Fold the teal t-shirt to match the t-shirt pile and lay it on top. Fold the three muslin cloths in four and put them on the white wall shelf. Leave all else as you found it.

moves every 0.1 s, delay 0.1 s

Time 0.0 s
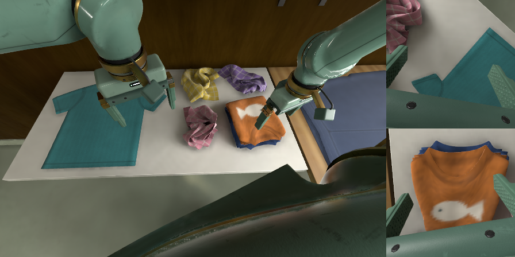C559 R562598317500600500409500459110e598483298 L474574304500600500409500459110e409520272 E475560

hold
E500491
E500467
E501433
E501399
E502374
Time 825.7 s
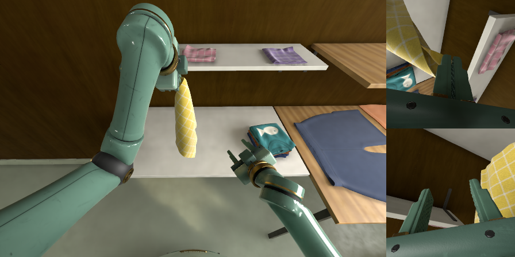C548 R538610329482543588423549460051e586612224 L488560356513574566501433574002e451580296 E500548

L492504499488499501500e457469521
L493505499488500500500e464470516
L494504498488500500500e470471513
L494504498488499500500e474472510
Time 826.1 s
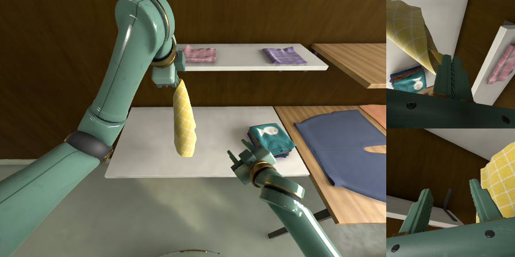C548 R538610329481543588423549460051e586612224 L486562356511584554501446584002e436568303 E500548

L494503499488499500500e479473508
L494503499488500500500e483475506
L495504499488500500500e486477505
L495503499489500500500e488477504
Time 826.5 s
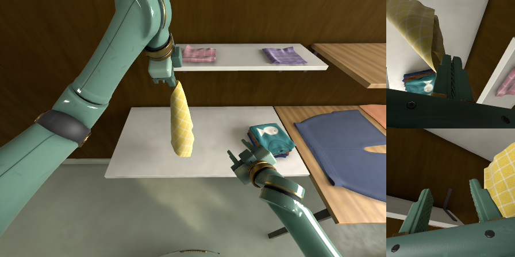C548 R538610329482543588423549460051e586612224 L484564355510592539501461592002e429557306 E500548

L494503499489499500500e490478503
L494503498489499500500e492479503
L495504498488500501500e494480502
L495504499488500501500e496480502
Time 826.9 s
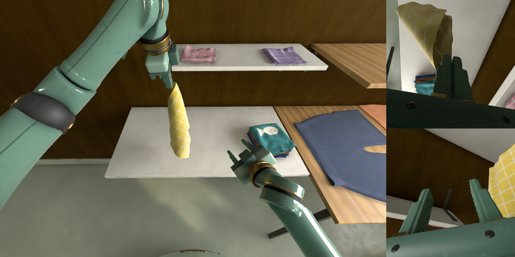C548 R538610329482543588423549460051e586612224 L482565355509597524501476597002e425548308 E500548

L495503499489500500500e496481501
L495503499489499500500e499483501
L494503499489499500500e502487501
L495503499489500501500
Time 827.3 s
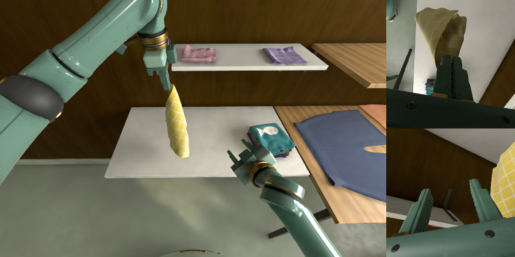C548 R538609329482543588423549460051e586612224 L480567355508599507500493600002e425542308 E500548

L495503499489500501500
L497503499491500501500
L497502499494500500500
L498500499497500500500
